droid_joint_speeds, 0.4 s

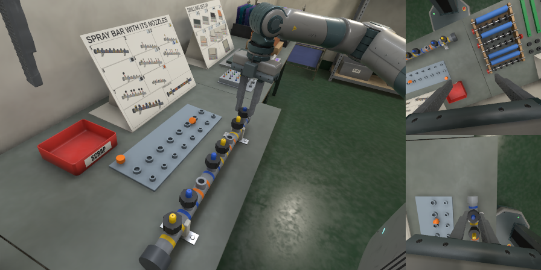R joints 88 64 -81 120 -87 97 144, 503 -350 98, 0 0 -100, -100 -4 0, 33. L joints 125 37 -103 92 -62 98 -126, 594 220 320, 0 0 -100, 0 100 0, 128. Torso joints 563. Base. Camera 243 244 470, 45 -65 -61, -77 -63 10

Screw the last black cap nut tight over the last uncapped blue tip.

[0.02, 0.00, -0.03, 0.00, 0.00, -0.01, 0.06, 0.65, 0.00, 0.00, 0.00, 0.00, 0.00, 0.00, 0.00, 0.00, 0.001, 0.000, 0.000, 0.000]
